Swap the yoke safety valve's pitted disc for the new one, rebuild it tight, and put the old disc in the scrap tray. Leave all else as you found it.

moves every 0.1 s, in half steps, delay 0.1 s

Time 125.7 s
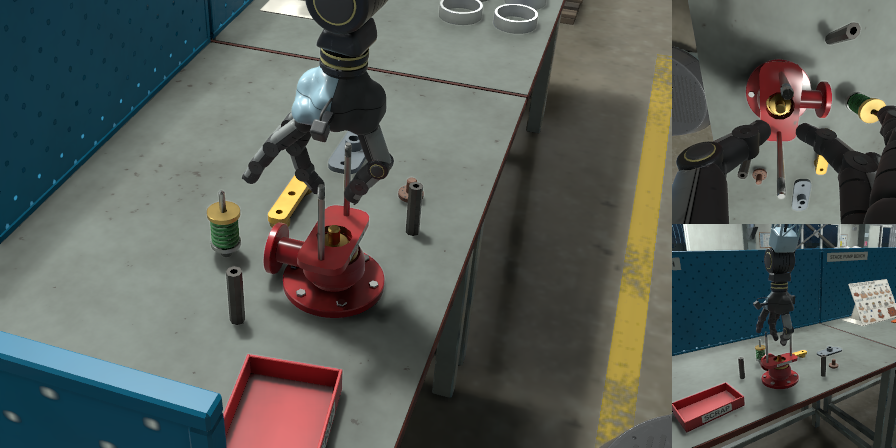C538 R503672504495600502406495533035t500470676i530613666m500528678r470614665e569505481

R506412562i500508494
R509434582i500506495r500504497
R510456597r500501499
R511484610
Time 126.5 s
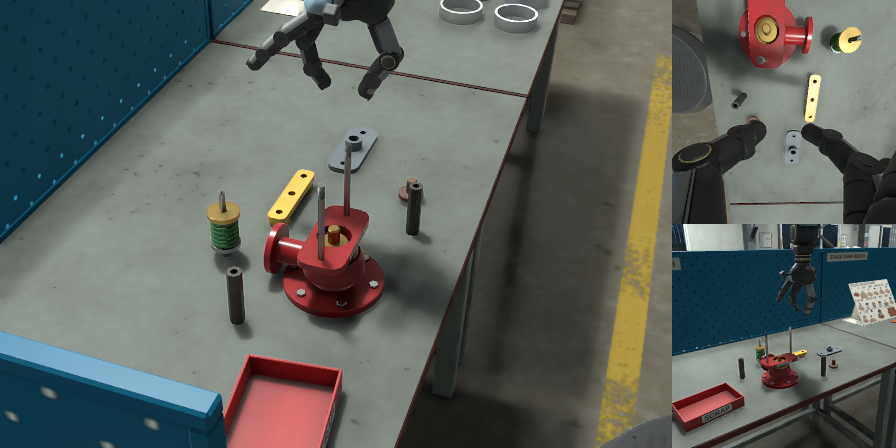C538 R507657540496600502406496534040t500467676i530624657m500531678r470623659e572500503

R511554600e479544572
R510558594e479548572
R511564590e479552572
R509568589e480556570
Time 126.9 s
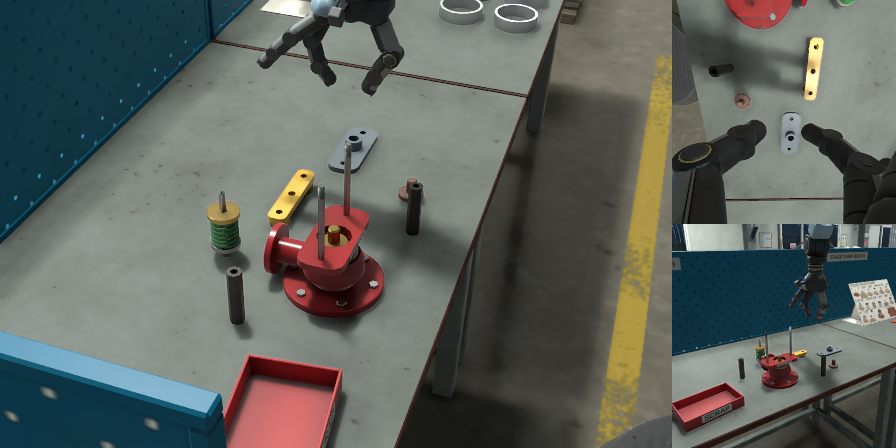C538 R508669560497600502406496534040t500467676i530624657m500531678r470623659e568510518

R510572587e482562571
R509574582e485564571
R509578579e487568568
R508582573
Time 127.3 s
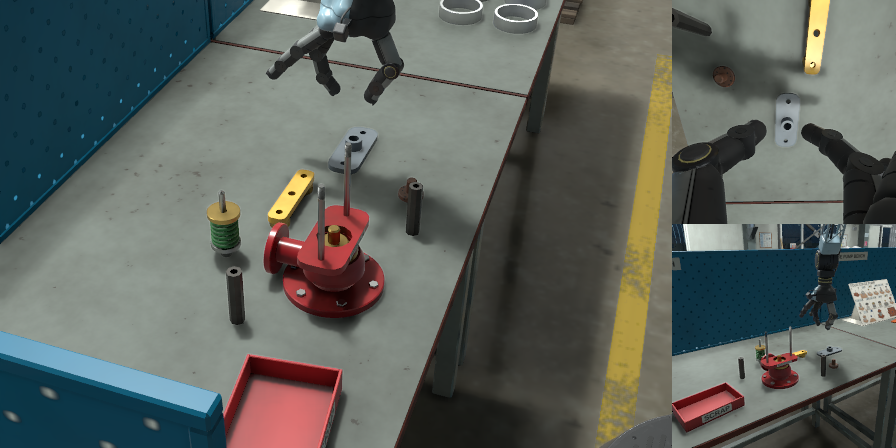C538 R510684578497600501406496534040t500467676i530624657m500531678r470623659e565523532

R507582565
R506572546
R503554530
R502530511
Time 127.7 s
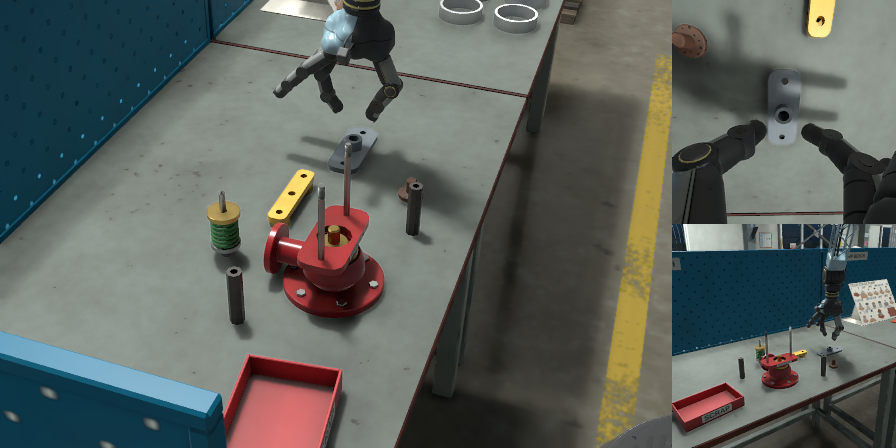C538 R512700590497600501406496534040t500467676i530624657m500531678r470623659e563537542

hold
hold
hold
R498522499
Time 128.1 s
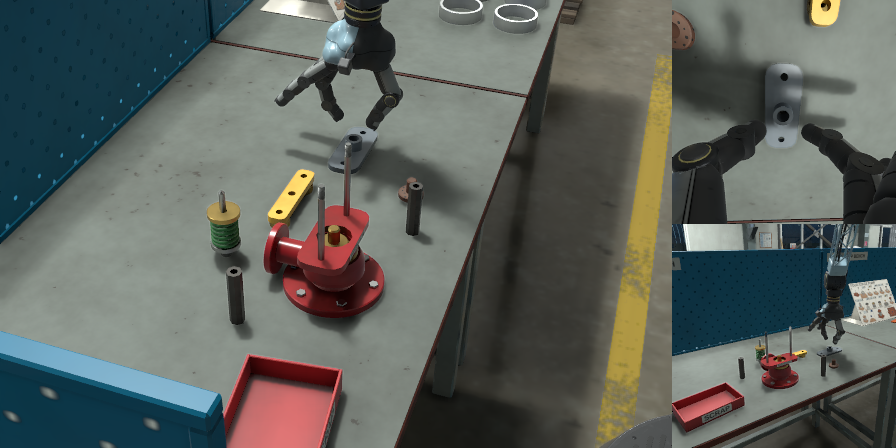C538 R512702591496600502406496534040t500467676i530624657m500531678r470623659e563538543

R498542499
R500554500
R499544502t500502500m500498500r500502498
R501530498t500505500m500495500
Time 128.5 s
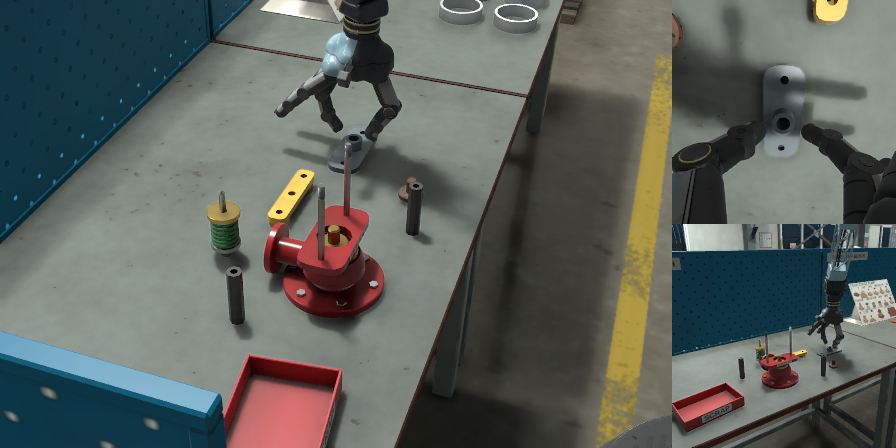C538 R512710591496600502406496534040t500467676i530624657m500531678r470623659e561546544

R500514500
R500504500t500505500m500495500
Rt500505500m500495500
Rt500505500m500495500
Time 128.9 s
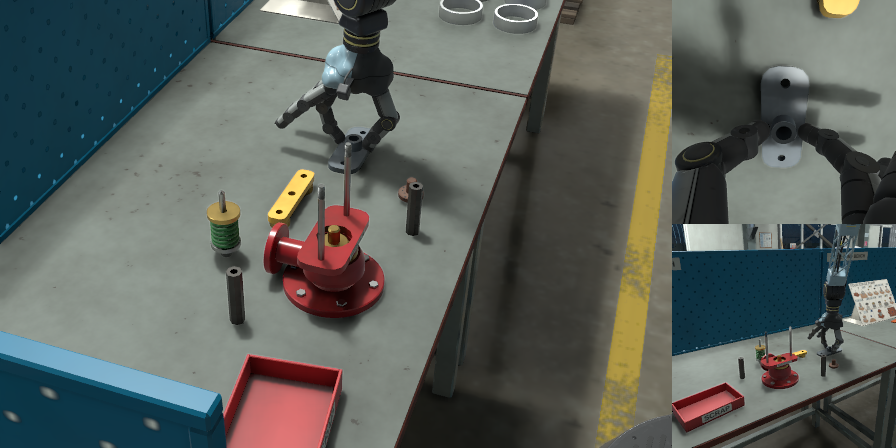C538 R512713590496600502406496534030t500472676i530624657m500526678r470622660e561547545

Rt500505500m500495500
Rt500501500m500499500
Rt500507498i500497503m500489496r500501499
Rt500514495i500494505m500478491r500498502
Rt500520492i500493506m500470487r500494505
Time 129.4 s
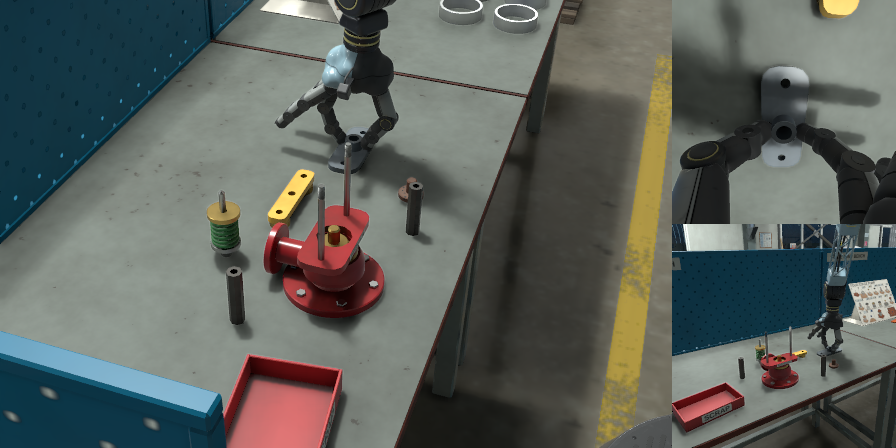C538 R512713590496600502406496534024t500475676i530623658m500522678r470621660e561547545

R500496500t500519492i500492506m500472487r500492506
R500478497t500520492i500492506m500471487r500491507
R500454493i500492506r500493505
R498424479i500492505r500493505
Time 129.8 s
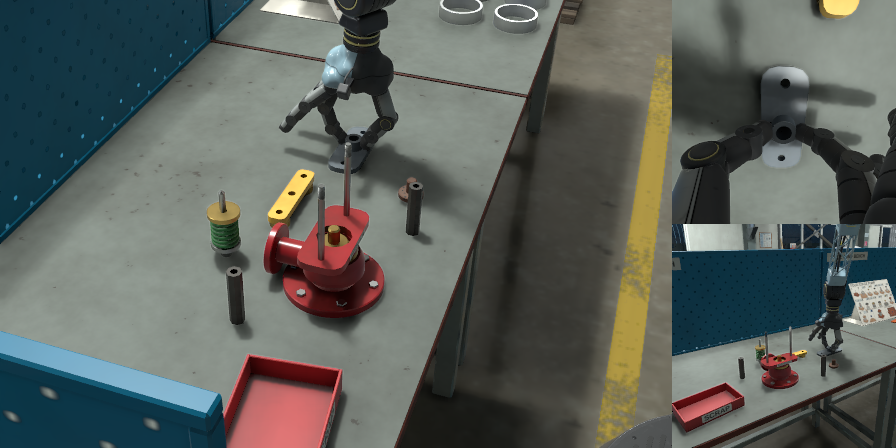C538 R511711590496600502406496534022t500476675i530614665m500521677r470613667e561544544

R497406460i500492505r500496503
R493400442i500492505r500497502e507416440
R493406432i500492505r500499500e507420433
R491414424i500492505e508428432
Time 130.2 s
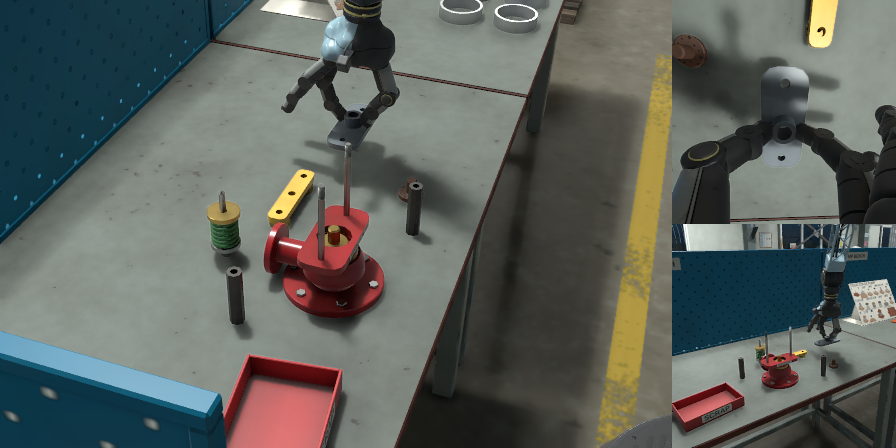C538 R511693581496600502406495534022t500476675i530605671m500521677r470607671e564527534

R493420422e511432431
R492424417e512438430
R491428414e513440428
R491432411e515446426
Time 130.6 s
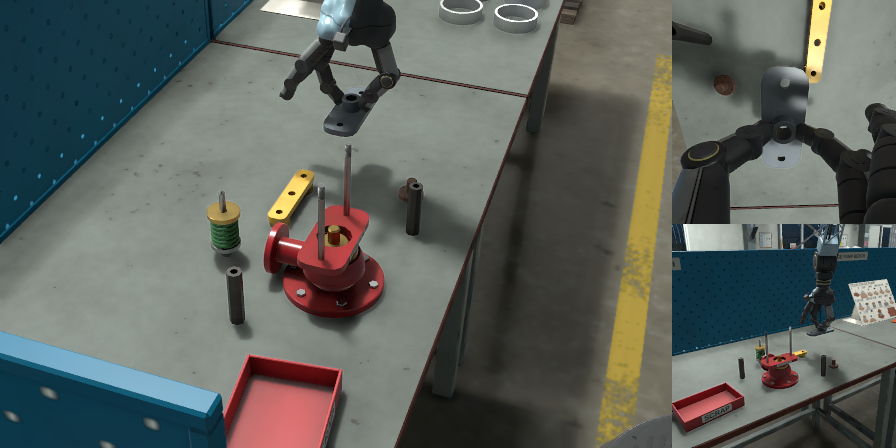C538 R509677565496600502406495534022t500476675i530598675m500521677r470602674e566513519

R492434410e517450426
R490438406e519454427
R489440404e521458428
R490446403e521462428
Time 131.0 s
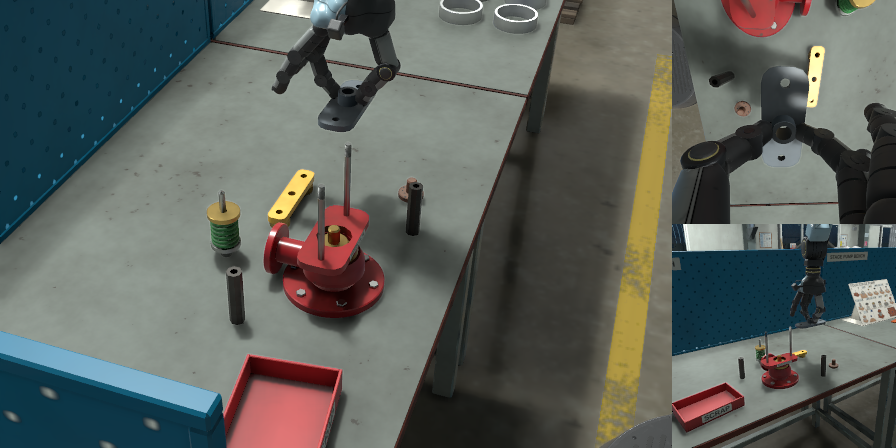C538 R507665546496600502406495534022t500476675i530598675m500521678r470602674e571503504

R491450401e521466428
R490456398e521470428
R490462398e520478430
R490476398e513488435
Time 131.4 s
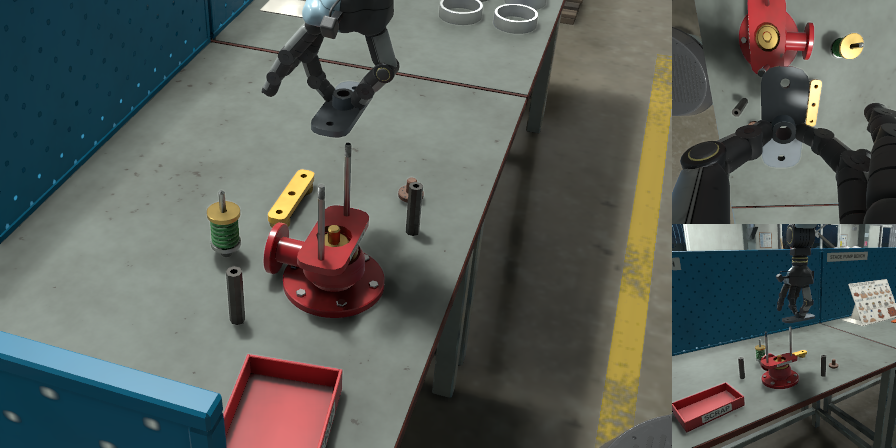C538 R505656526496600502406495534022t500476675i530598675m500521678r470602674e575497490

R492494407e506498442
R494516434e494512461
R496530462e486520482
R500522487e490516497
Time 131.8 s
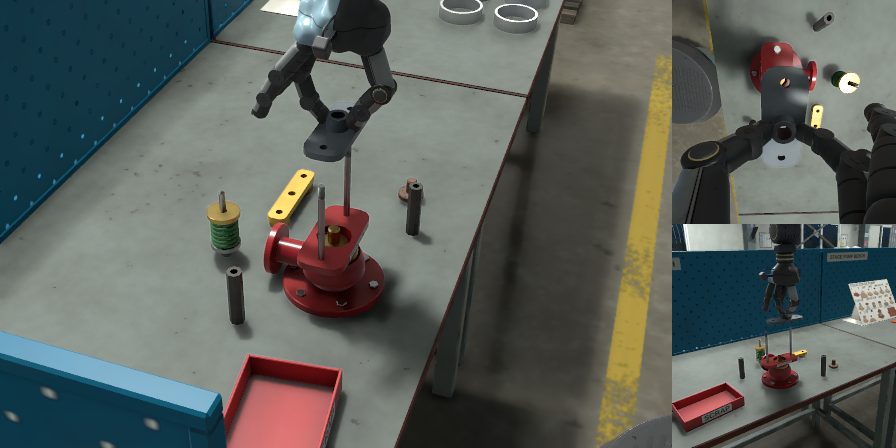C538 R503656509496600502406496534022t500476675i530598675m500521678r470602674e574498480

R501506498e496504502
R502496501499498502500e500500503
Re500498503
hold
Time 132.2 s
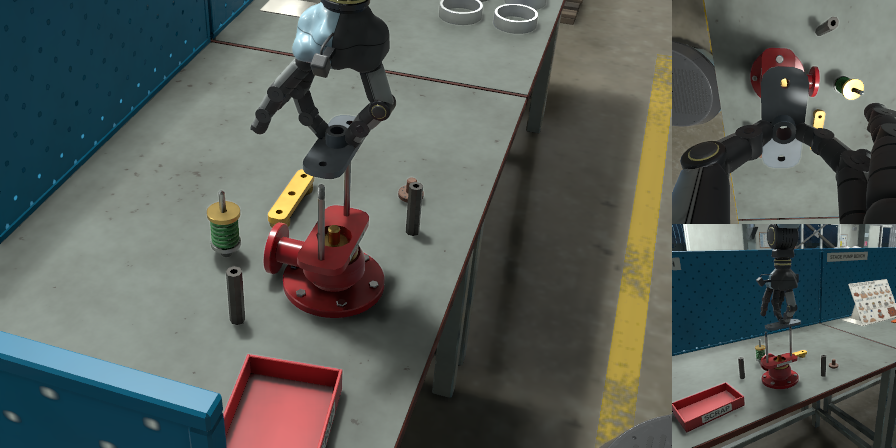C538 R503659508496600502406496533022t500476675i530598675m500521677r470602674e574499481

hold
hold
R500498483
R498502466
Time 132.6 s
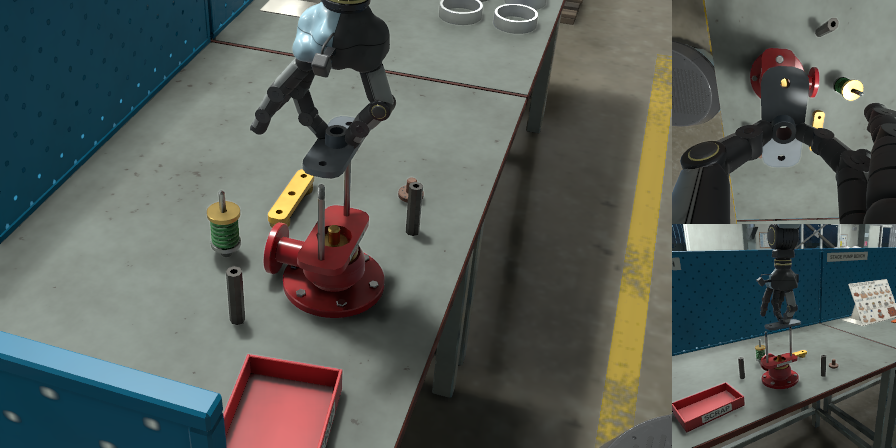C538 R503659508496600502406496533022t500476675i530598675m500521678r470602674e574499480

R499502464
R499500477
R500502490
R500506497
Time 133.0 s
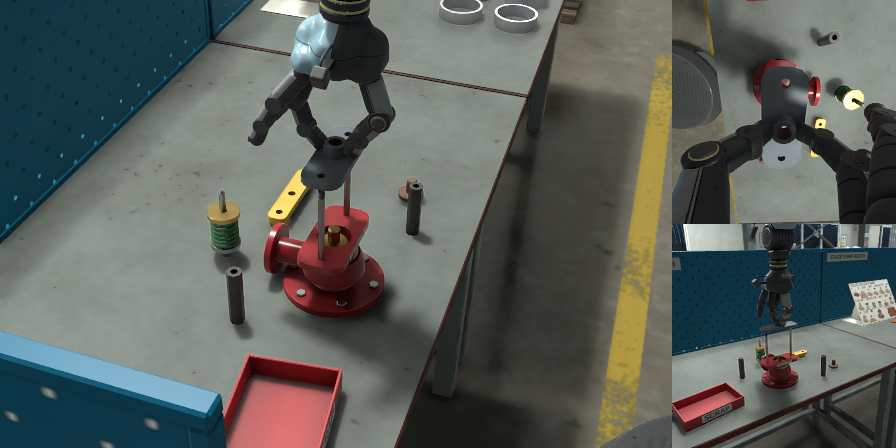C538 R503660502496600502406496533022t500476675i530598675m500521678r470602674e574500477

R500508500
R502506501
R502502501
hold
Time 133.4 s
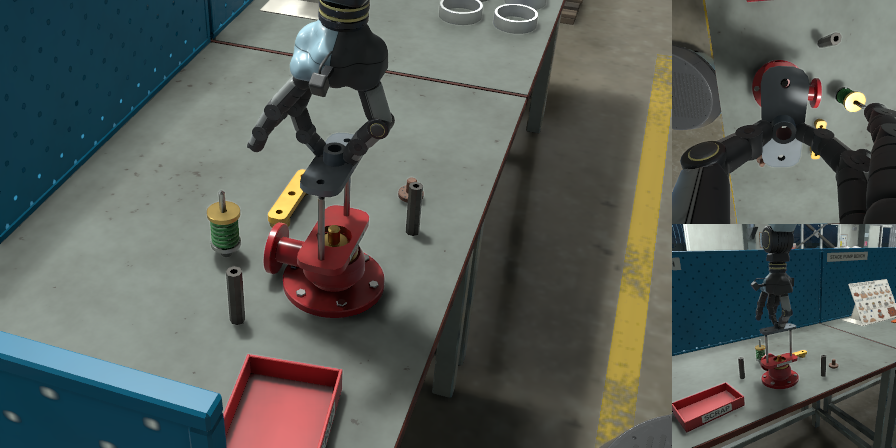C538 R503662502496600502406496533022t500476675i530598675m500521678r470602674e573501477

hold
hold
R502518501
R502542501
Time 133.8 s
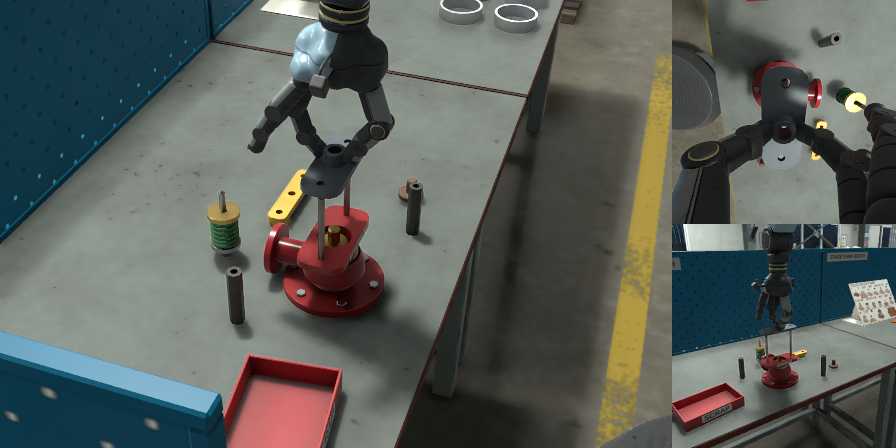C538 R503662502496600502406495533022t500476675i530598675m500521677r470602674e572502477

R502568501
R500578500
R501582498
R500578500
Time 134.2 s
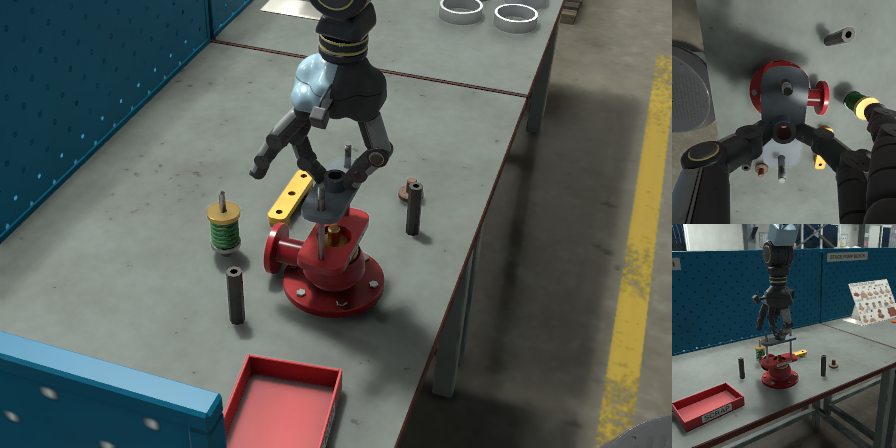C538 R503677502496600502406496533022t500476675i530598675m500521678r470602674e565512479

R500560500
R502540501
R502524501
R503520500
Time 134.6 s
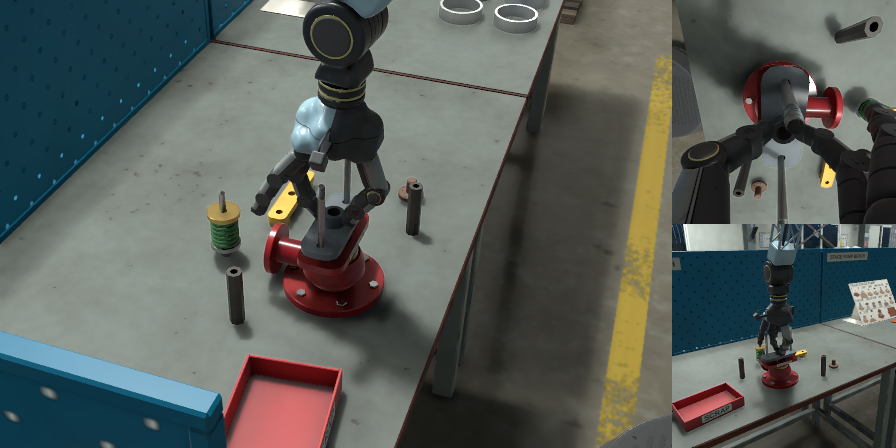C538 R503689502496600502406496533022t500476675i530598675m500521678r470601674e560520481

hold
R500502500
hold
hold
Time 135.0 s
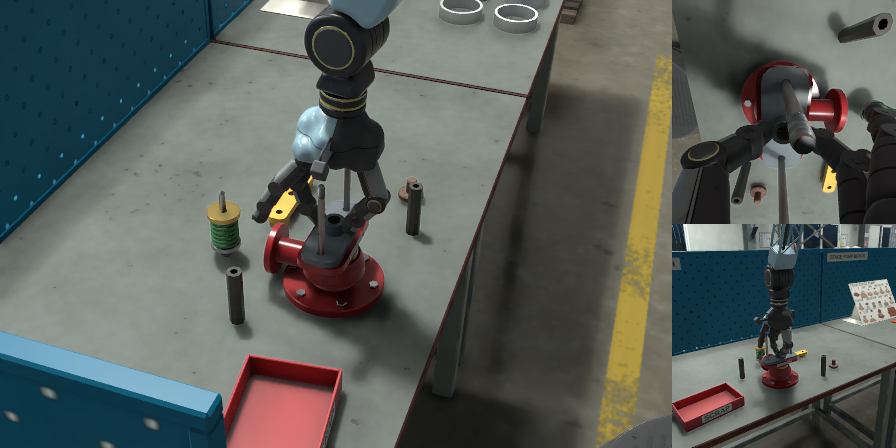C538 R503691502496600502406495533022t500476675i530598675m500521677r470601674e560521482

R502502501t500510497m500485495r500503498
Rt500499500m500499500r500501500
Rm500501500
R500500500t500499500
Rt500499500
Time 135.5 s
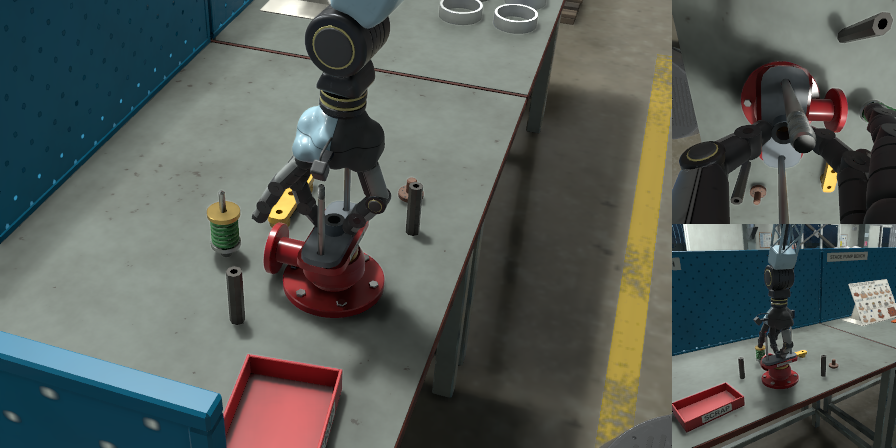C538 R503691502496600502406496533026t500475675i530598675m500524678r470602674e560521482

R500498500t500499500i500502499m500501500
R502484501t500495500i500506497m500505500r500505497
R500466500t500493500i500515491m500507500r500513491
R493448502t500494500i500515491r500515489e518468486
R480440507t500502500i500521484m500498500r500518485
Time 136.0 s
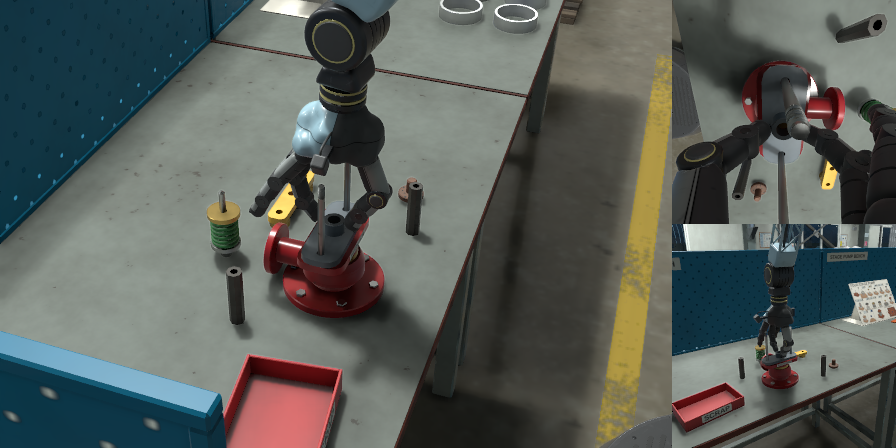C538 R503686502496600502406495533035t500470676i530607671m500528678r470609670e562516481

R454442518r500513489
R430454528500502500500i500509492
R414466536500502503500t500504500m500495500
R408478537t500504500m500495500
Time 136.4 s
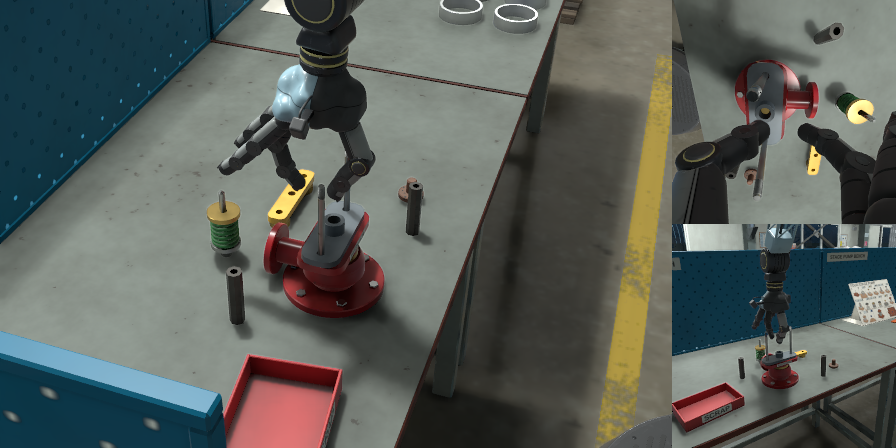C538 R492676506495600502406495534030t500472676i530620661m500526678r470624657e562516481

R408488537500500503500t500502500m500496499r500500501
R408496537t500509498i500501499m500487496r500496504
R408506537502500504500t500502500i500504496m500499500r500501500
R415516534t500504499i500503497m500494499r500499501
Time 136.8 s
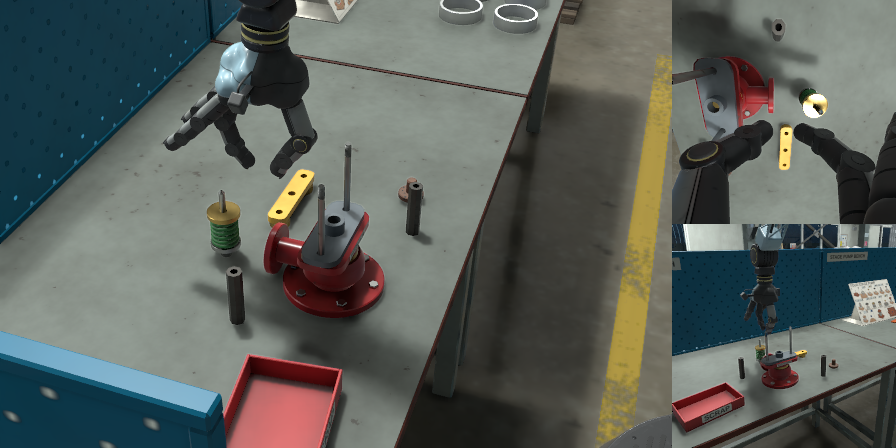C538 R473673514495600502406494534016t500477675i530620661m500517676r470623658e556527485

R439528525t500498501i500505496m500505502r500502498
R465532514
R486522505r500503497e493524500
Ri500504496
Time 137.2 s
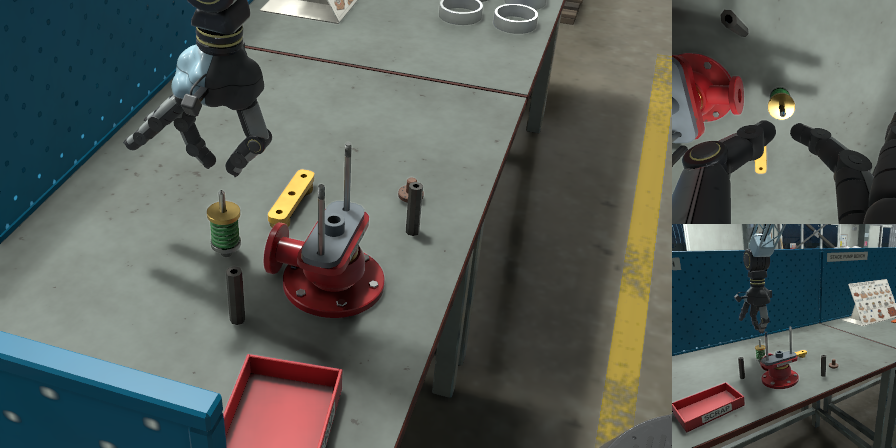C538 R462679518494600503406493534019t500477675i530622660m500520677r470622659e552538488

R501500498500500503500
Ri500503497
Ri500504496
R502502501
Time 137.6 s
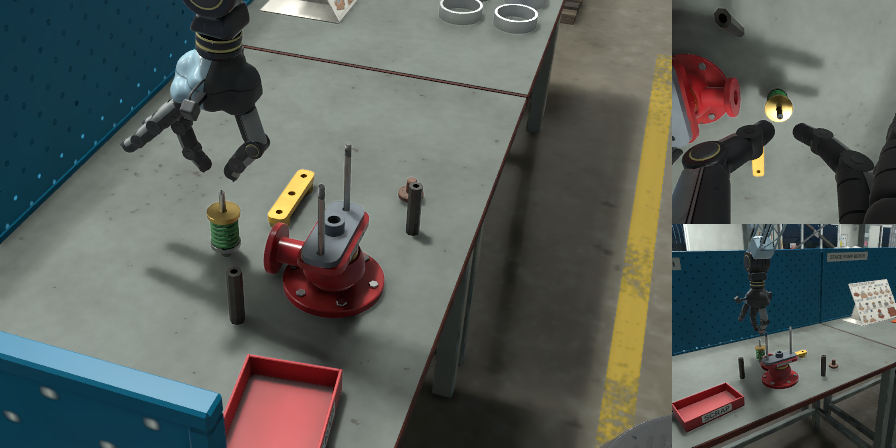C538 R462679518493600503406492534020t500477676i530622660m500520678r470622659e552537488

R503512502
R503528502i500503497
R503546502
R502556501
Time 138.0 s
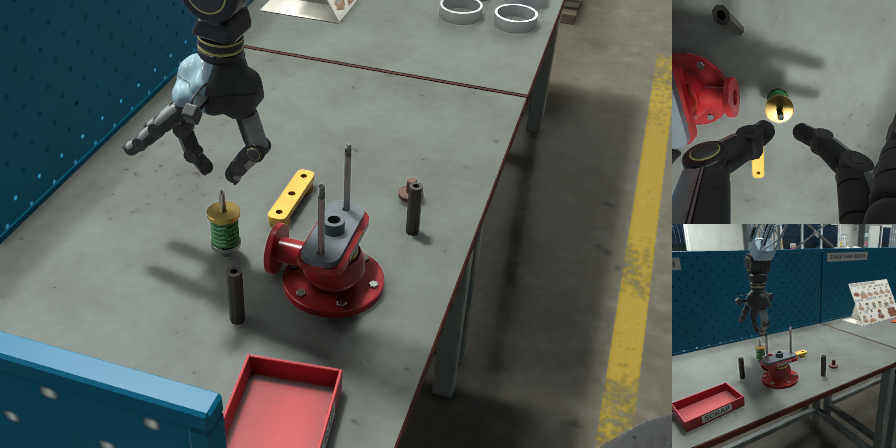C538 R462683518493600503406492534020t500477676i530621660m500521678r470622659e551541488

R500550500
R500538500t500501500m500499500r500503498
R500520500t500504500m500496500
R503510500
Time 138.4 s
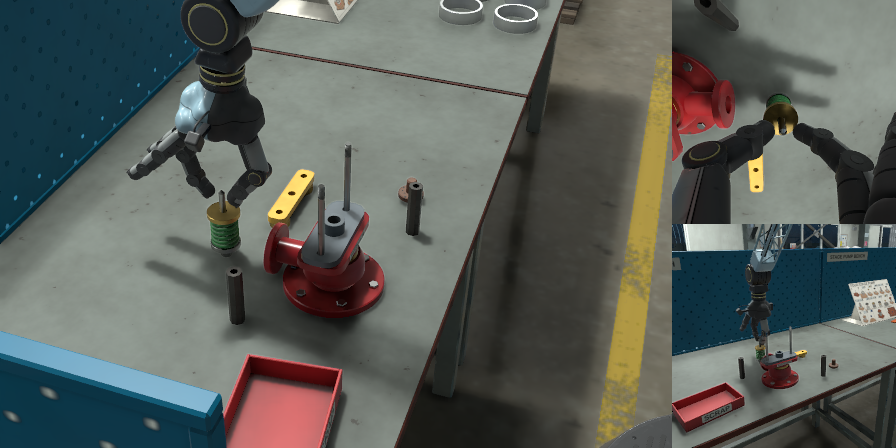C538 R462693519493600503406492534020t500477676i530621661m500520678r470623658e550547489

R500502500t500504500m500496500
Rt500504500m500496500
Rt500504500m500496500
Rt500504500m500496500
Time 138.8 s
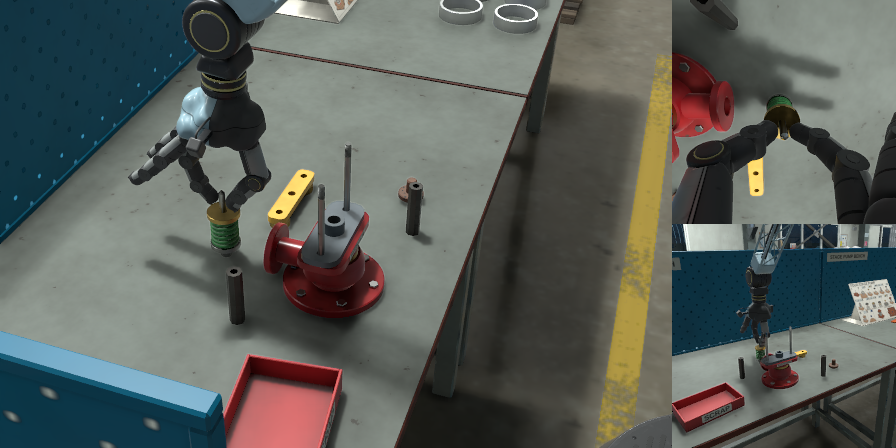C538 R462693519493600503406492534010t500482676i530621661m500515678r470624657e550547489

Rt500504500m500496500
Rt500501500m500499500
Rt500505498i500502498m500491496r500497503
Rt500510495i500498501m500483492r500493506
R500496500t500514493i500495504m500478489r500493506
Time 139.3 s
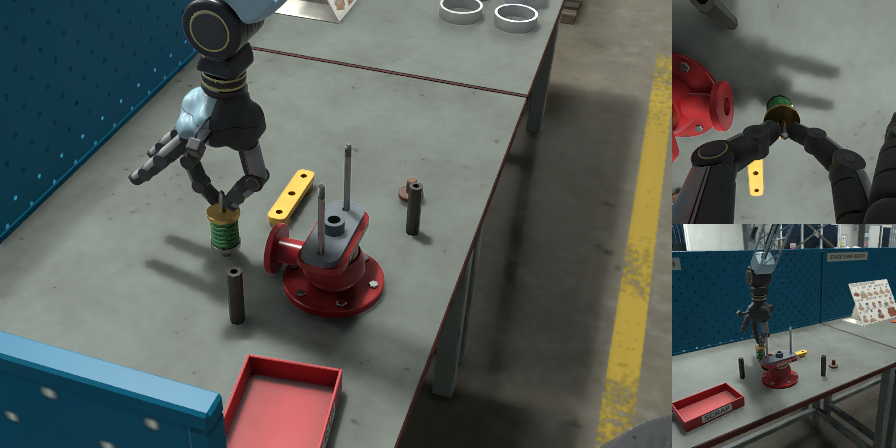C538 R462693519493600503406492534005t500484676i530619662m500512677r470622659e550547489

R503482500i500493505m500480490r500492506
R507464498t500514494i500495504m500479490r500492506
R518438493i500497502r500492506
R535418486i500499500r500492505
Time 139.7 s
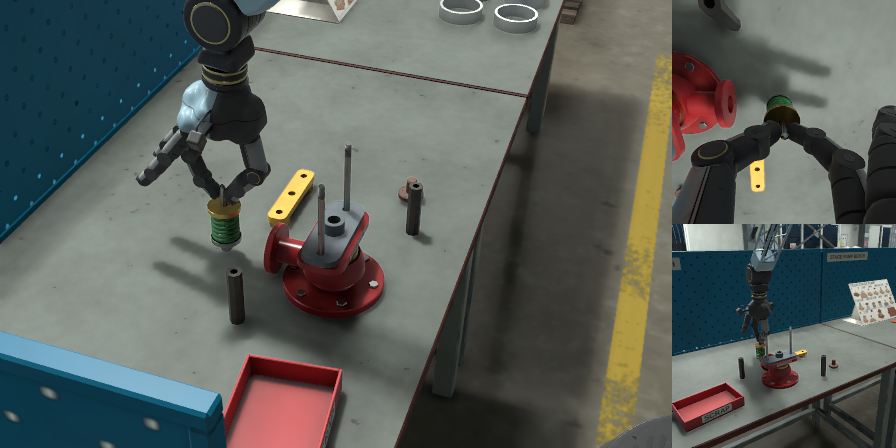C538 R464688518492600503406492534004t500485675i530608670m500512677r470613666e551541489

R553410479r500492505
R569414474i500501499r500492505e544398468
R580422469r500492505
R583430465r500492504
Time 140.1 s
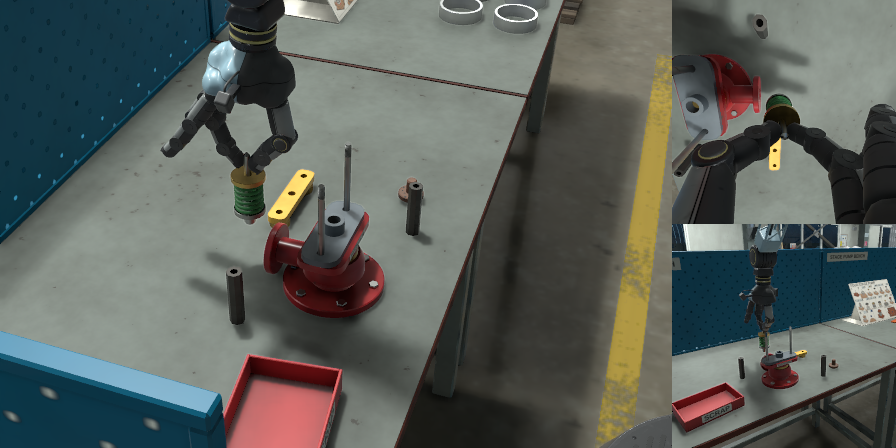C538 R476671513492600503406491534004t500485675i530603673m500512677r470603672e560520483

R590440462
R595450463
R588464465r500496502
R578478468
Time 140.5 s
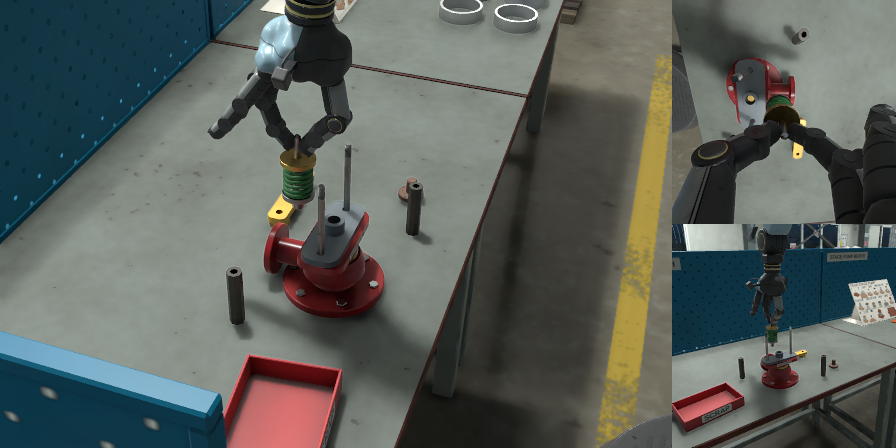C538 R495660505491600503406491534004t500485675i530603673m500512677r470597675e571503479

R557500477
R532514487
R514514495
hold
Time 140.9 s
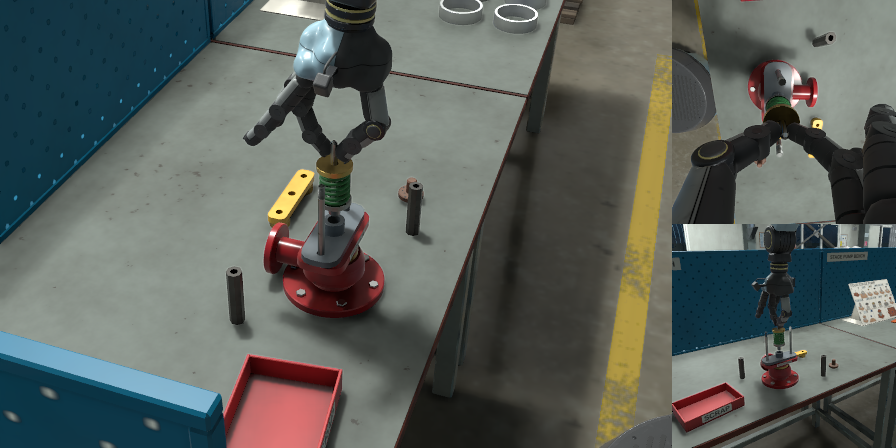C538 R503662502492600503406491534004t500485675i530603673m500512677r470595677e574500477

hold
hold
hold
R499502502
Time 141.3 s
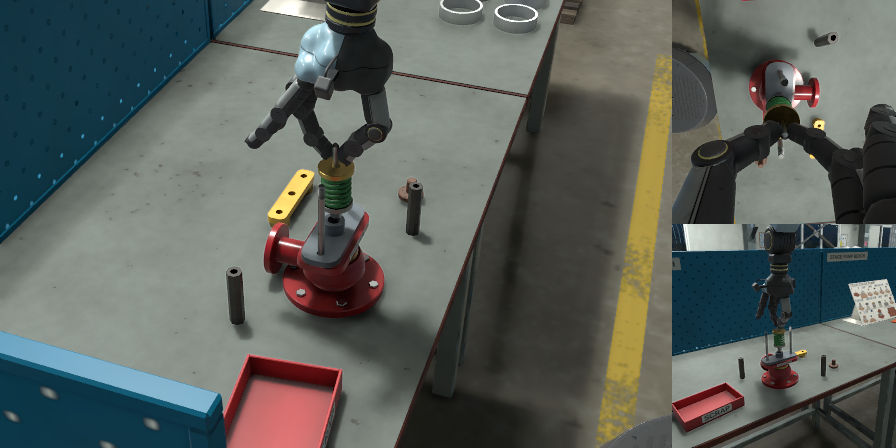C538 R503662502492600503406492534004t500485675i530603673m500512677r470595677e574500477

R500506503500498500500
R500508503
R499506502
R500506500
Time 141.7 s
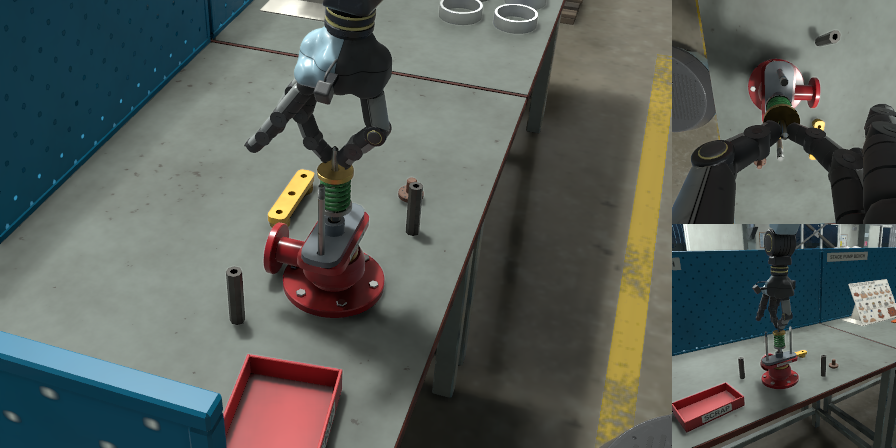C538 R503664503493600503406492533004t500485675i530603673m500512677r470595677e572501478

R501506498
R501506498
R501506498
R502506501
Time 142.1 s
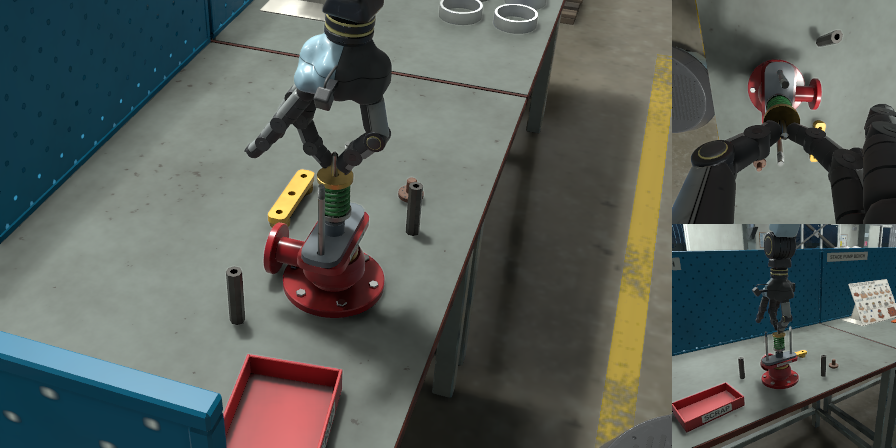C538 R503666502493600503406492533004t500485675i530603673m500512677r470595677e572502478

R502506501
R502506501
R503506500
hold
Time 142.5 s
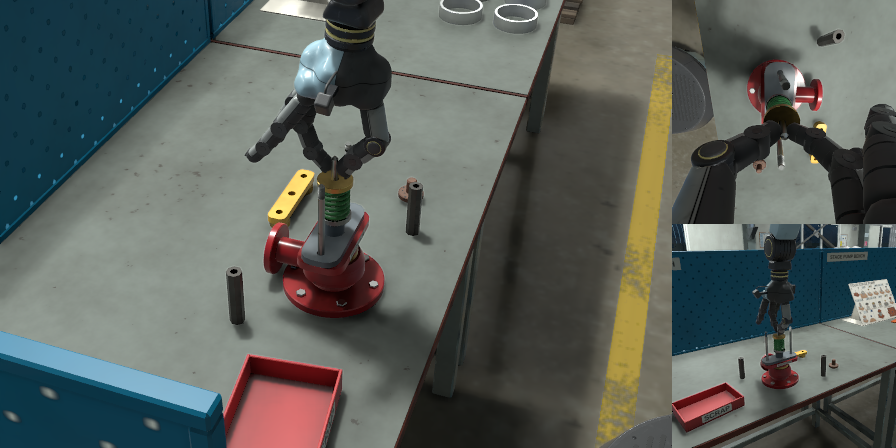C538 R503668502492600503406492533003t500485675i530603673m500512677r470594677e571503479

hold
R500498500
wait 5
R500502503t500507498i500503498m500489496
Rt500499500i500501500m500499500
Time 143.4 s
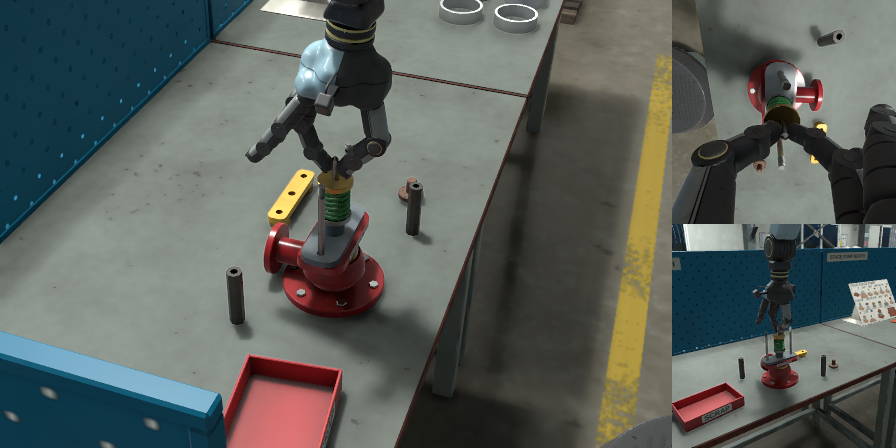C538 R503667502492600503406492533003t500485675i530603673m500512677r470594677e571503479

R500502500m500501500
hold
R500500500t500499500m500501500
R502494501m500501500r500502499
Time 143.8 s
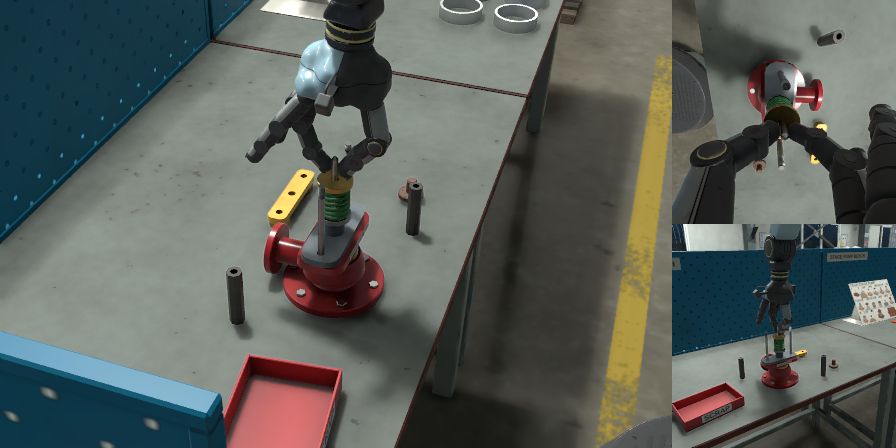C538 R503668502492600503406492533007t500484675i530603673m500514678r470594677e571503479

R505482506t500494500i500505497m500505500r500507497
R515468513t500497500i500509494m500502500r500514493
R534464535t500495500i500511492m500505500r500516491
R556468556t500493500i500512491m500507500r500514491
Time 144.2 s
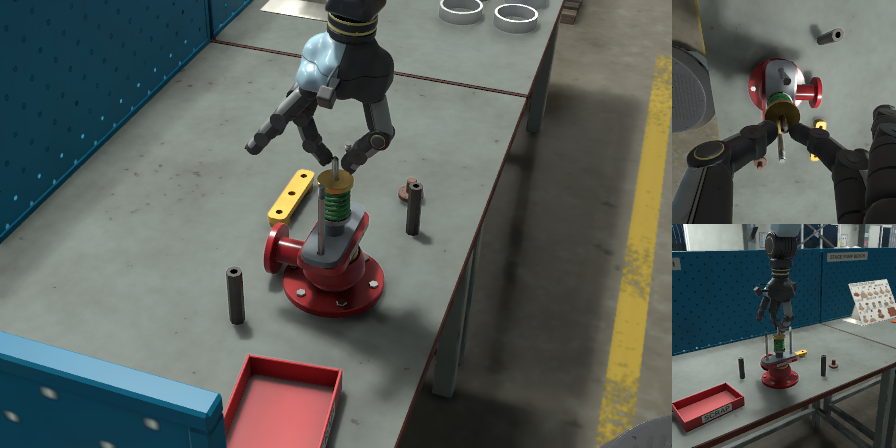C538 R505663504492600503406492533014t500480676i530609670m500517678r470604672e574498481

R569484571498500499500t500492500i500508494m500509500r500512491
R573500573t500493500r500512491
R570520570500498497500i500506495r500510492
R567534567i500507494
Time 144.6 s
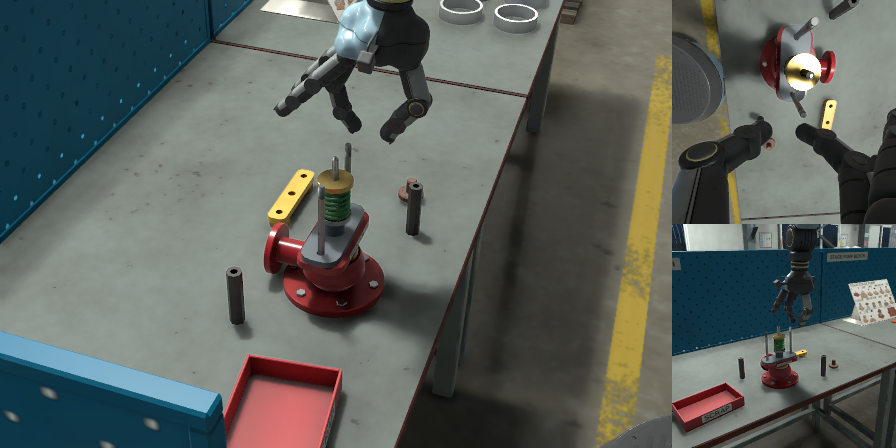C538 R519661518492600502406492533030t500473676i530617664m500525678r470620661e578492493

R562552564500500497500i500507494r500503497
R554566558500500497500r500503497
R543580542
R529584529r500504496
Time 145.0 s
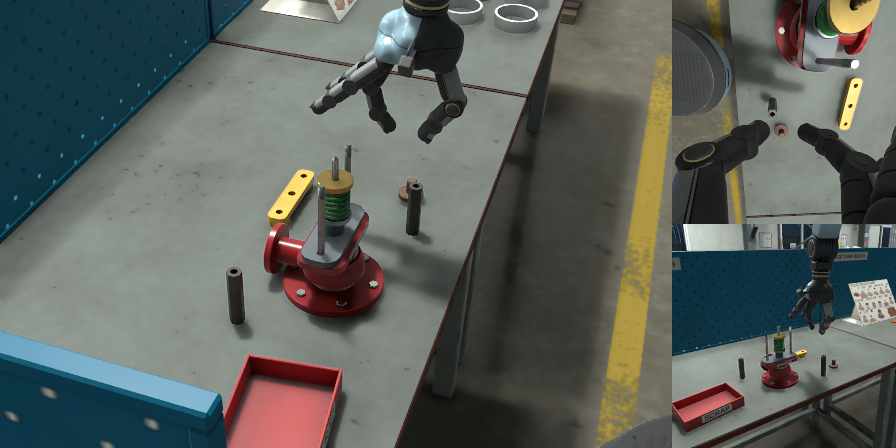C538 R531673530494600502406494532032t500471676i530624658m500526678r470622660e574498508

R518574516
R508554509
R503528502r500503497
hold
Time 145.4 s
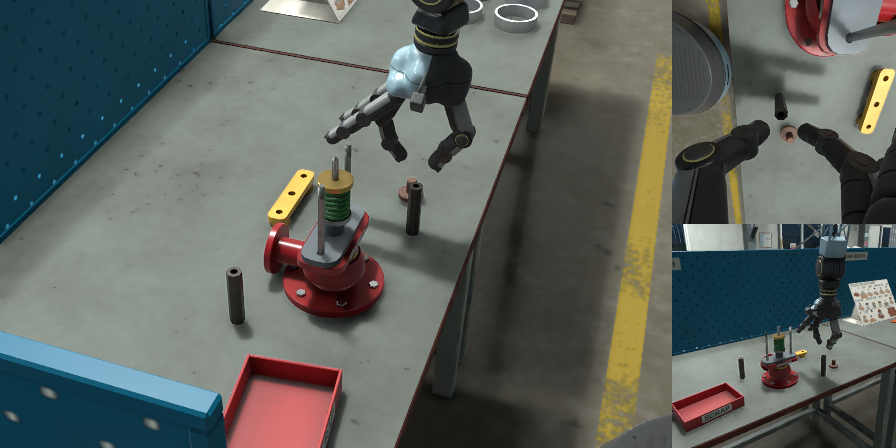C538 R534686533494600502405494532032t500471676i530624657m500526678r470622660e569507515

R500500500500500500500
hold
R500502500r500503497
R500512500500504500500
R500524500500506500500
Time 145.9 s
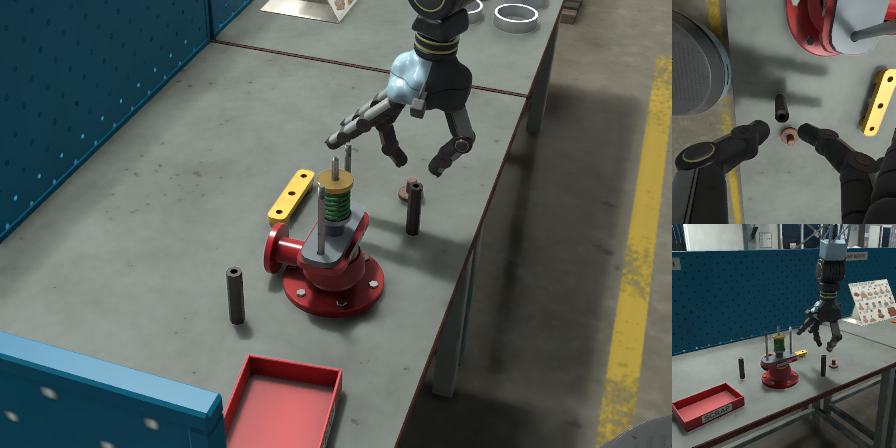C538 R534687533494600502406494532032t500471676i530625657m500526678r470620661e569508515

R500540500500506500500r500503497
R500548500500506500500
R503544500r500503497
R500532500t500501500m500499500r500506495
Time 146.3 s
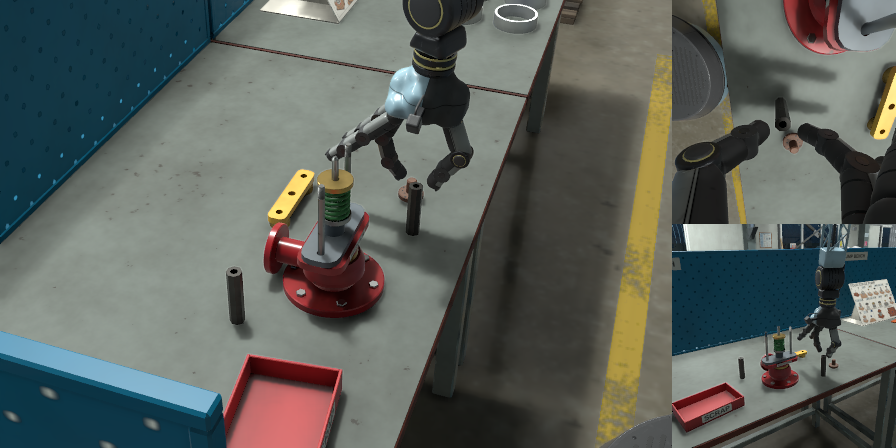C538 R534695533495600502407494537032t500471676i530625657m500526678r470619662e565515517

R500518500t500504500m500496500
R500510500
Rt500504500m500496500
Rt500504500m500496500
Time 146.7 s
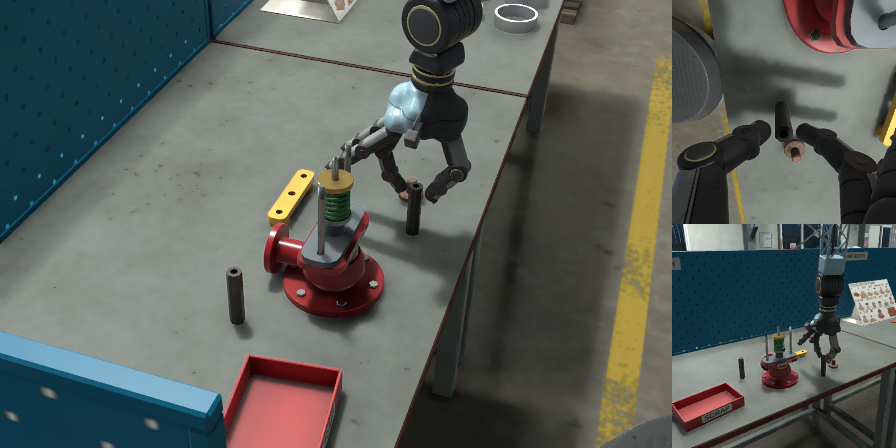C538 R534699533495600502407494537026t500474676i530625657m500523678r470624658e564518518

Rt500504500m500496500
Rt500504500m500496500
Rt500504500m500496500
Rt500499500m500499500
